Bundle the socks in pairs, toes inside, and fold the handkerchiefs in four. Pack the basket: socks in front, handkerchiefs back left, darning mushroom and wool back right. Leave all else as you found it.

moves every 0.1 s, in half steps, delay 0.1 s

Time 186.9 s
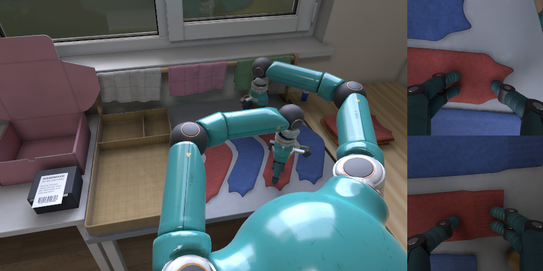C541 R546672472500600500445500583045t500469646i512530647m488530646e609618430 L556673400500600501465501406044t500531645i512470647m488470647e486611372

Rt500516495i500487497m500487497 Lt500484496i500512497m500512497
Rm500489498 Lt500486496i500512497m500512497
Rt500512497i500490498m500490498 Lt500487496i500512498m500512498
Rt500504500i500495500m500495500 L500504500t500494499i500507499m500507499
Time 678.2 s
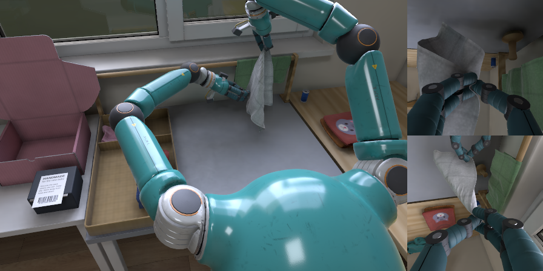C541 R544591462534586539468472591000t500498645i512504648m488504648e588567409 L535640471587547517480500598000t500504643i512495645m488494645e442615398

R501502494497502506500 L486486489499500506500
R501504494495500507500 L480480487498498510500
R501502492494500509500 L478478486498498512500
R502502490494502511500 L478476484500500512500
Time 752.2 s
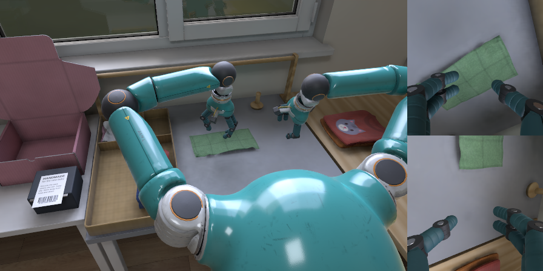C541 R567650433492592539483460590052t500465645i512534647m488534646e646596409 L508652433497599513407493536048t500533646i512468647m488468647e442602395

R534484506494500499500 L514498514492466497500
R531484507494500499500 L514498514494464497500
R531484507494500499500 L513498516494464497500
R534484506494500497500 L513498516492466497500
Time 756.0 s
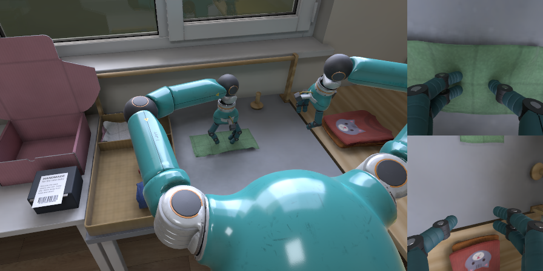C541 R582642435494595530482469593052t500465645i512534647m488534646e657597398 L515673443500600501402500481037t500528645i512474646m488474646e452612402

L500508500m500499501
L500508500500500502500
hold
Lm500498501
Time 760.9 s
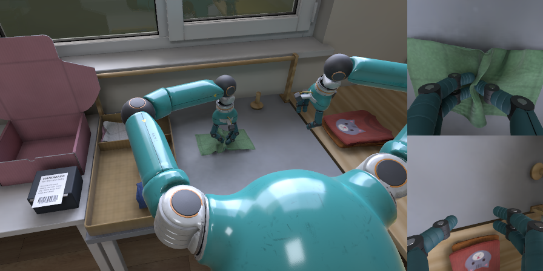C541 R582642436494595530482469593052t500465645i512534647m488534646e657597398 L515673443504600501402504481000t500508642i512492645m488491645e450613402

L500462500i500505498m500506498
L500452502t500494498
L497448504i500506498m500507498
L495450503
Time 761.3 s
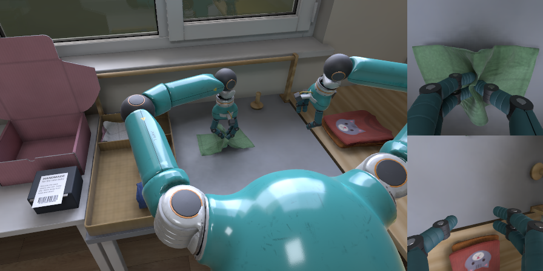C541 R582642436494595530482469593052t500465645i512534647m488534646e657597398 L515666443504600501402504481000t500507643i512492645m488491645e450610401

L497450504t500493497
L497450504
L497450504i500506498
L495452503
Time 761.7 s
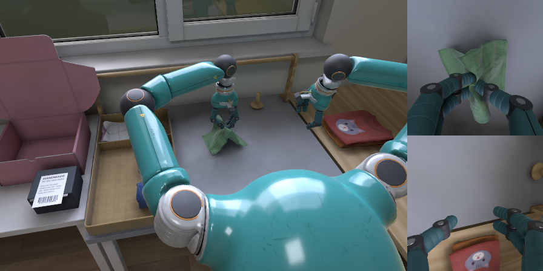C541 R582642436494595530482469593052t500465645i512534647m488534646e657597398 L514655444503600501402504481000t500507643i512493645m488492645e451605400

L490456509m500508497
L485464516500500502500
L478474525497500506500t500492497
L473482530497500508500
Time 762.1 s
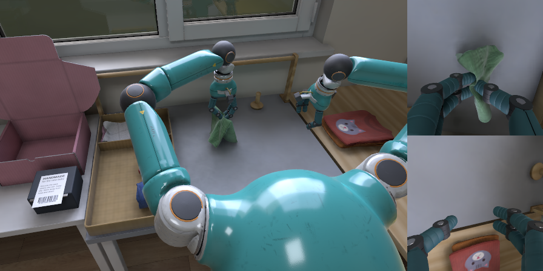C541 R582642436494595530482469593052t500465645i512534647m488534646e657597398 L512646445503600501402503481000t500507643i512493645m488492645e452600400

L470486534499500508500i500506497
L466486535499500508500i500507497m500508497
L466486535498500510500
L468488533498500510500
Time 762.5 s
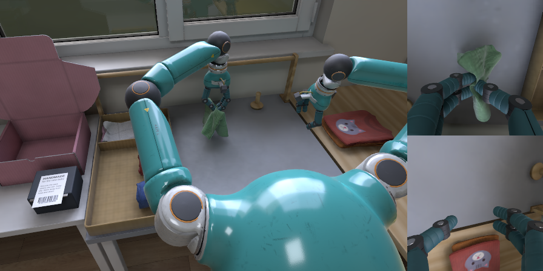C541 R582642436494595530482469593052t500465645i512534647m488534646e657597398 L505642453498600499402497481000t500507643i512493645m488492646e456599401

L475490528
L480492521501500504500e514490502
L488496510501500504500e509484497
L497498504e504492499
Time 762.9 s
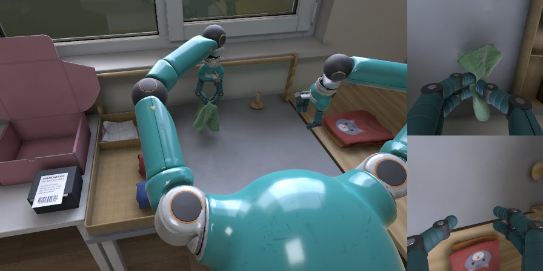C541 R582642436494595530482469593052t500465645i512534647m488534646e657597398 L500640459493600498402492481000t500507644i512493645m488492646e460597401

hold
hold
hold
hold
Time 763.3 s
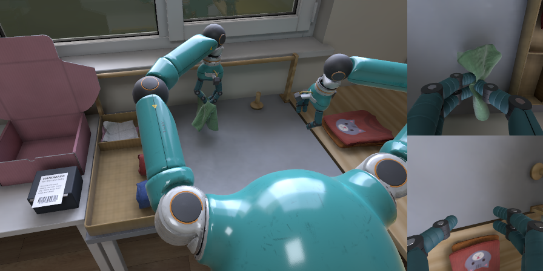C541 R582642436494595530482469593052t500465645i512534647m488534646e657597398 L499639459492600498402491481000t500507644i512493645m488492646e461596401

hold
hold
hold
hold
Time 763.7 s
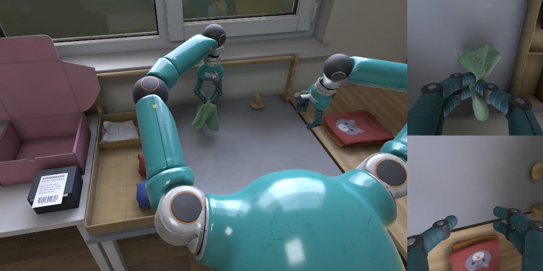C541 R582642436494595530482469593052t500465645i512534647m488534646e657597398 L499639459492600498402491481000t500507644i512493645m488492646e461596401

hold
hold
hold
hold
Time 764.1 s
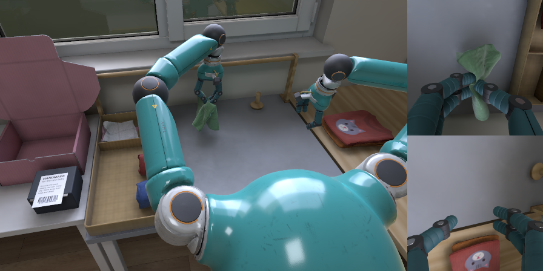C541 R582642436494595530482469593052t500465645i512534647m488534646e657597398 L499639459492600498402491481000t500507644i512493645m488492646e461596401

L490504500500500502500
L479508503499500504500
L471510505499500508500
L466512509498500510500
L464512508496500510500
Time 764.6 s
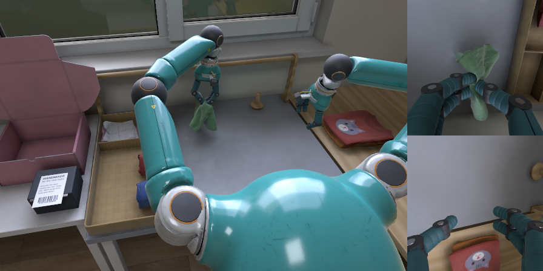C541 R582642436494595530482469593052t500465645i512534647m488534646e657597398 L495641460488599498403488481000t500507644i512493645m488492646e460597401

L464512506499500508500
L464514506499500508500
L464514506498500510500
L464514506498500510500
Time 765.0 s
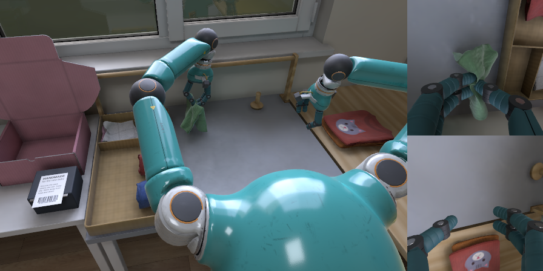C541 R582642436494595530482469593052t500465645i512534647m488534646e657597398 L487644461482598496404482481000t500507644i512494645m488492646e458598401

L465512504498500510500
L465514502498500510500
L467516501498500510500t500491496
L468518499499500508500
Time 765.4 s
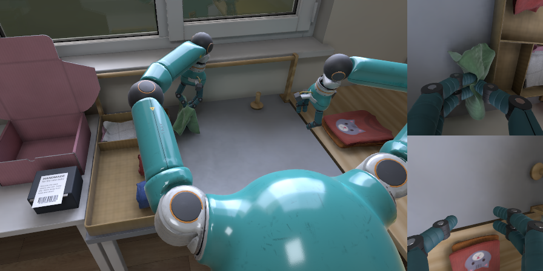C541 R582642436494595530482469593052t500465645i512534647m488534646e657597398 L479646462475597495405474481000t500507644i512494645m488492646e457599401

L466518496498500510500
L466518496498500510500
L468518497498500510500
L466518496498500510500m500509497
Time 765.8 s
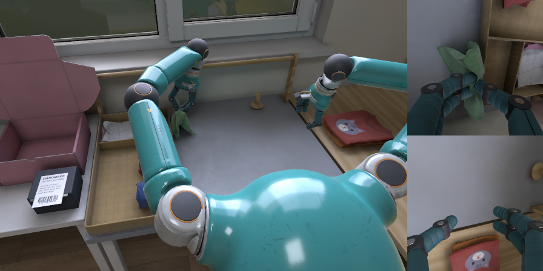C541 R582642436494595530482469593052t500465645i512534647m488534646e657597398 L472650462468595494407468482000t500506644i512494645m488492646e454601400

L466518496498500510500
L466518496499500508500
L466518496499500508500
L464514496499500508500i500507497
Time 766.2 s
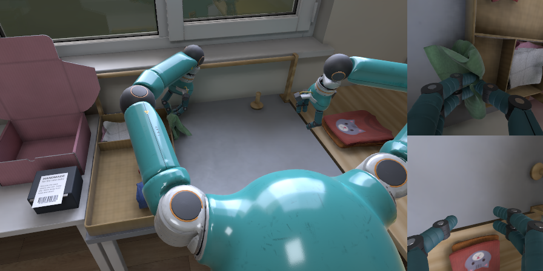C541 R582642436494595530482469593052t500465645i512534647m488534646e657597398 L464654461462592493410461482000t500507644i512494645m488492646e451602400

L464508496499500506500
L464504494
L463502492500500502500
L461502491
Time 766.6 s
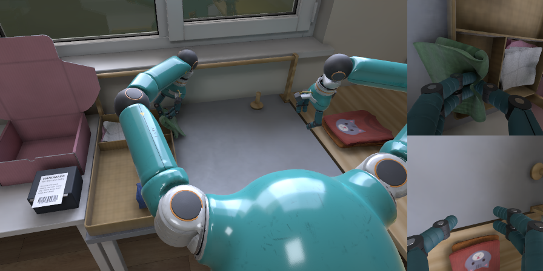C541 R582642436494595530482469593052t500465645i512534647m488534646e657597398 L457656460458590492411457482000t500507644i512494645m488492646e447603398

L461502491500500502500
L463502492
L461502491498500502500
L461502491
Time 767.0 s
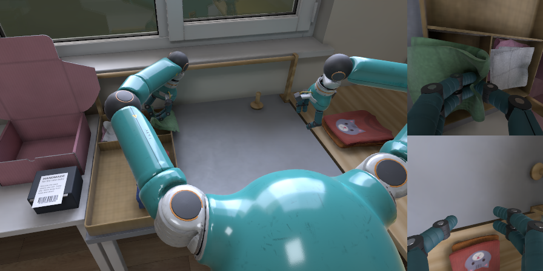C541 R582642436494595530482469593052t500465645i512534647m488534646e657597398 L448657458457590492412456483000t500507644i512494645m488492646e442603395

L463502494500500502500
L463500494
L463500492500500502500
L463502492499500504500
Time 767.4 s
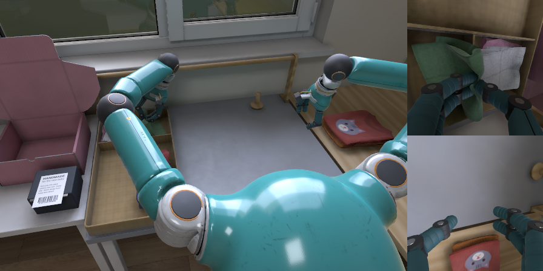C541 R582642436494595530482469593052t500465645i512534647m488534646e657597398 L440657457456589491412455483000t500507644i512494645m488492646e438604392

L463502494
L468500495
L477500494
L488502496
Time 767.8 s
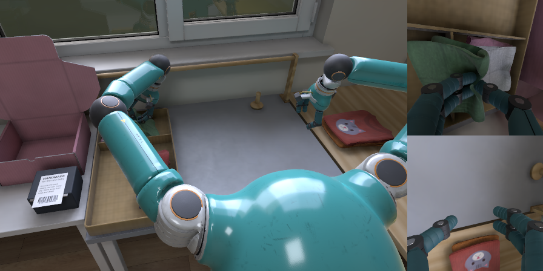C541 R582642436494595530482469593052t500465645i512534647m488534646e657597398 L432657455455589491413454483000t500507644i512494645m488492646e434604390

hold
L500500500
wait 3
L492502499500500502500
L484504497
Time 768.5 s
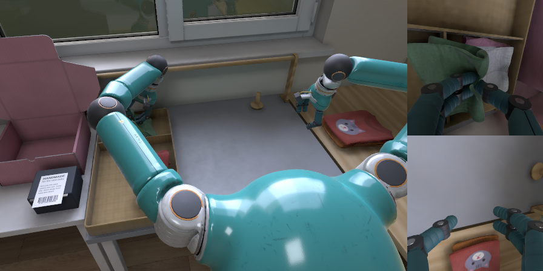C541 R582642436494595530482469593052t500465645i512534647m488534646e657597398 L430658455454589491413454483000t500507644i512494645m488492646e433604389

L476508496e493496493
L472508495500500502500
L472508495
L472508495500500502500
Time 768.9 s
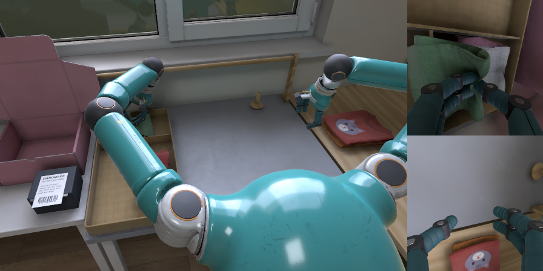C541 R582642436494595530482469593052t500465645i512534647m488534646e657597398 L426659454453588491414452483000t500507644i512494645m488492646e432604388

L470508495499500504500
L470510495
L473510493
L473512493
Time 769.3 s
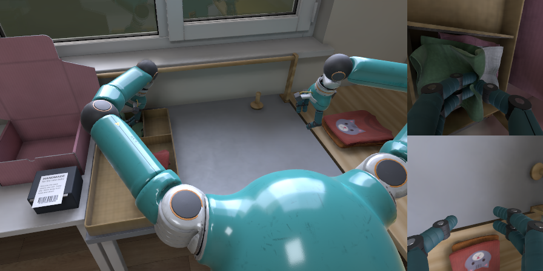C541 R582642436494595530482469593052t500465645i512534647m488534646e657597398 L419661453452587490415451483000t500507644i512494645m488492646e430605386

L474512496
L474514496
L475514494
L473514493500500502500
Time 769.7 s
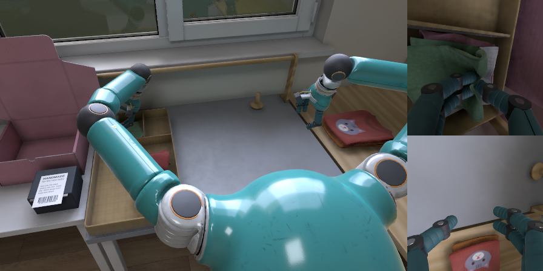C541 R582642436494595530482469593052t500465645i512534647m488534646e657597398 L414664452452587490415451483000t500507644i512494645m488492646e427606384

L472514495
L474514496
L481512495
L485508495
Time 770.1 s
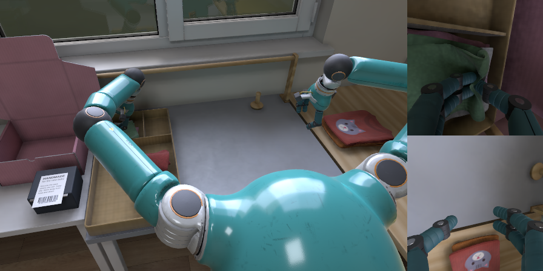C541 R582642436494595530482469593052t500465645i512534647m488534646e657597398 L408667451451587490415450483000t500507644i512494645m488492646e425608383

L492504499
hold
L500500500
hold
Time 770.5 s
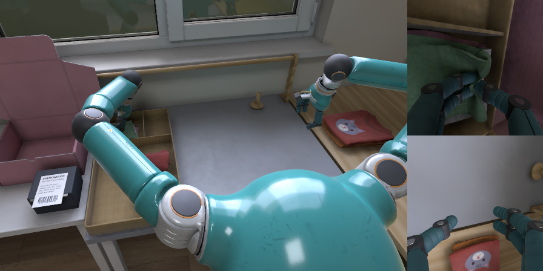C541 R582642436494595530482469593052t500465645i512534647m488534646e657597398 L406668450451587490415450483000t500507644i512494645m488492646e425608382

hold
L498498500t500493497i500506498m500507497
Lt500499499i500501499m500502498
L496496499t500506501i500495501m500496500
L496496499t500508502i500493502m500494501
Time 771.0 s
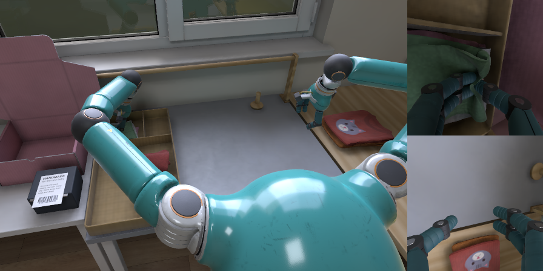C541 R582642436494595530482469593052t500465645i512534647m488534646e657597398 L405667450451587490415450483000t500507644i512493645m488492646e425608382

L496496499t500510502i500490501m500492501
L496496499i500494501
L496496499i500496500m500496500
L496496499t500503500i500497500m500497500
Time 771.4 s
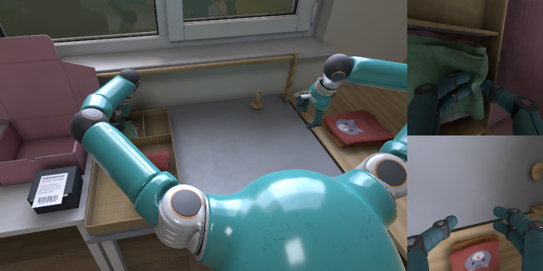C541 R582642436494595530482469593052t500465645i512534647m488534646e657597398 L404666450451587490415450483015t500517646i512485647m488485647e424608382

L496496499
L494496499t500505500i500497500m500497500
L494496499
L496496499t500505501
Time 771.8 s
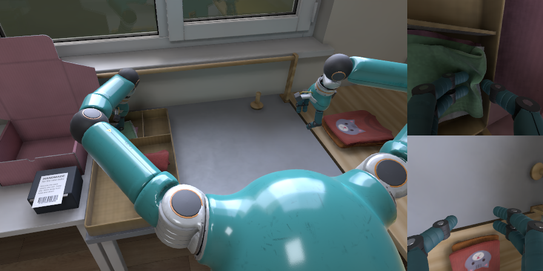C541 R582642436494595530482469593052t500465645i512534647m488534646e657597398 L404666450451587490415450483019t500518645i512482647m488482647e424608382

Lt500505501
hold
hold
L498490500t500504501i500498500m500498500
L498478498
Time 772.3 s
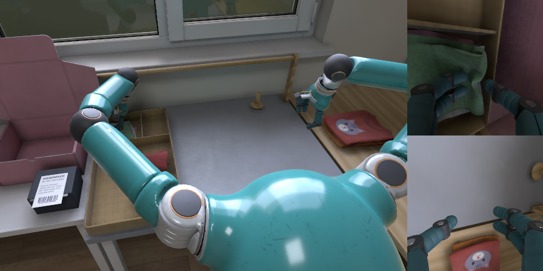C541 R582642436494595530482469593052t500465645i512534647m488534646e657597398 L403665450451587490415450483024t500522645i512481647m488481647e424608381

L502468498500500498500
L508464499501500496500t500499500
L514462500501500494500t500497499
L522466500501500494500
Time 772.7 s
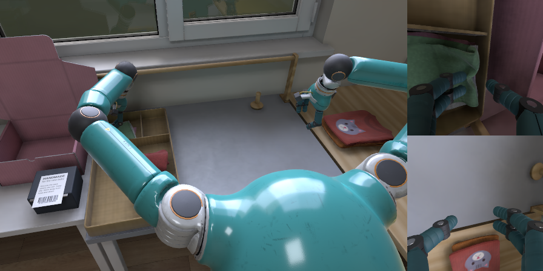C541 R582642436494595530482469593052t500465645i512534647m488534646e657597398 L404659450452587491414451483028t500524646i512479647m488479647e424605381

L526468500501500494500
L526470500501498492500t500504500i500496500m500496500
L529470499502500490500t500507500i500493500m500493500
L531474497502500490500
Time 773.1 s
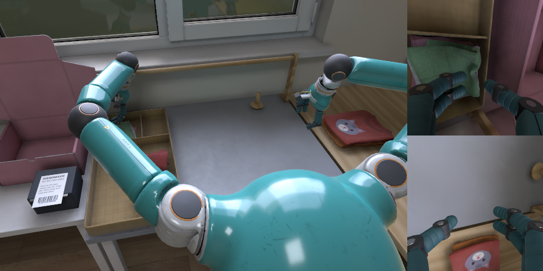C541 R582642436494595530482469593052t500465645i512534647m488534646e657597398 L409652450457590491412456482027t500522645i512479647m488479647e425602380

L533476495502500490500
L534476493502500490500
L532476493502500490500
L532478493502500490500e503484496
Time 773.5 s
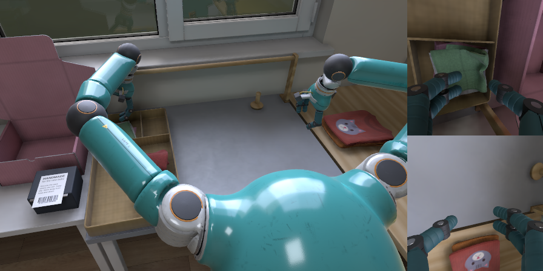C541 R582642436494595530482469593052t500465645i512534647m488534646e657597398 L416646449463593493409463482039t500529645i512473647m488473647e425600379

L527482494502500490500
L521486497501500492500
L511494498
L504498501
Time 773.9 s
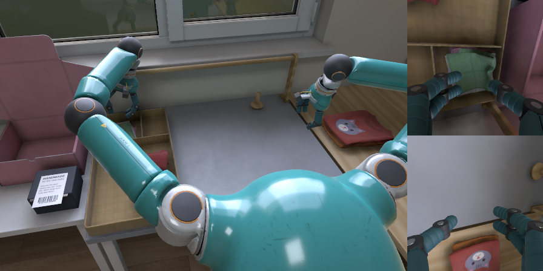C541 R582642436494595530482469593052t500465645i512534647m488534646e657597398 L422642447470595494407469482040t500529645i512472647m488472647e425597378

hold
hold
hold
L514502500500500502500t500507500i500493500m500493500
L530502503499500504500
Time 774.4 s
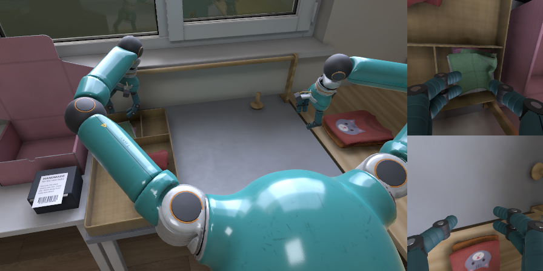C541 R582642436494595530482469593052t500465645i512534647m488534646e657597398 L423642447470595494407469482040t500529645i512472647m488472647e425597378

L542502505499500504500
L548504504499500504500
L550504504499500506500
L548502504499500506500
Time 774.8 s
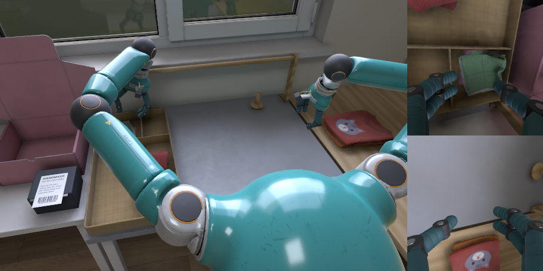C541 R582642436494595530482469593052t500465645i512534647m488534646e657597398 L432643448467594493408466482053t500535645i512466647m488466647e428597381

L542502503499500504500e520490515
L530504503e516488511
L516502501500500502500
hold
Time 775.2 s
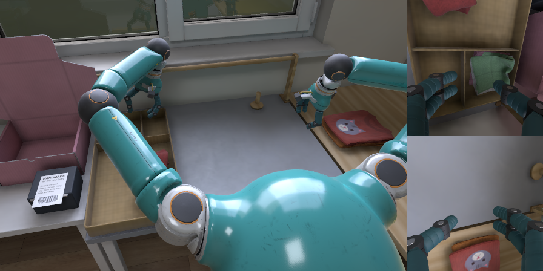C541 R582642436494595530482469593052t500465645i512534647m488534646e657597398 L440643449464593493409463482053t500536645i512466647m488466647e432595384

L500500500
hold
hold
L490504498500500502500t500496500i500504500m500504500
L480510497499500504500t500495500i500505500m500505500
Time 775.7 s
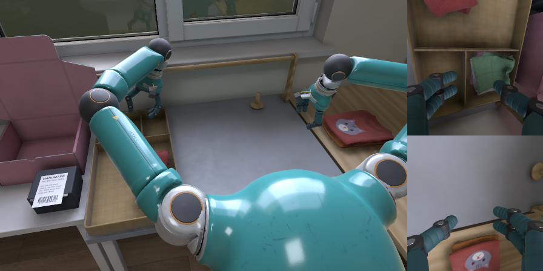C541 R582642436494595530482469593052t500465645i512534647m488534646e657597398 L440643449463593493409463482053t500536645i512466647m488466647e432595384

L474514496499500504500i500505500m500505500
L470514495499500506500t500495500i500505500m500505500
L468514495499500508500t500495500i500506500m500505500
L468516495499500506500t500495500i500506500m500505500
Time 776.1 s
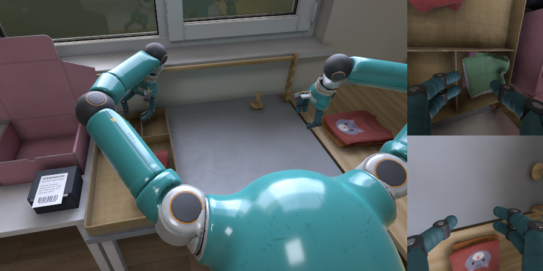C541 R582642436494595530482469593052t500465645i512534647m488534646e657597398 L434646448459591492411459482042t500530645i512471647m488471647e430596383

L466516494499500506500t500495500i500506500m500505500
L466516494497500508500t500495500i500506500m500505500
L468516495497500508500t500495500i500506500m500505500
L470516495499500506500t500495500i500506500m500505500
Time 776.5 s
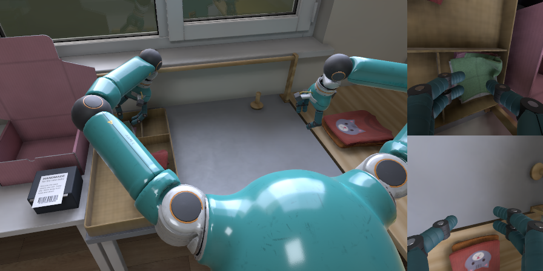C541 R582642436494595530482469593052t500465645i512534647m488534646e657597398 L427650447455589491413454483029t500524645i512478647m488477647e428598382

L468516495499500506500t500495500i500506500m500505500
L468518495499500506500t500495500i500506500m500505500
L470520495499500506500t500495500i500506500m500505500
L474522496t500495500i500506500m500505500
